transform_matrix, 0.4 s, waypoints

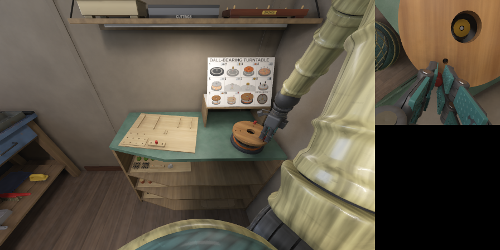R 376 -643 127, 1 1 -100, 19 -98 0, 11. Camera 127 -40 614, 69 -36 -63, -46 -89 0
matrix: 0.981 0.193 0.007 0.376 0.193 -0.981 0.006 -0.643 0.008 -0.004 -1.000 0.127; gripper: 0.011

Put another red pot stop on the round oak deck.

matrix: 0.981 0.193 0.008 0.376 0.193 -0.981 0.005 -0.643 0.009 -0.004 -1.000 0.117; gripper: 0.000
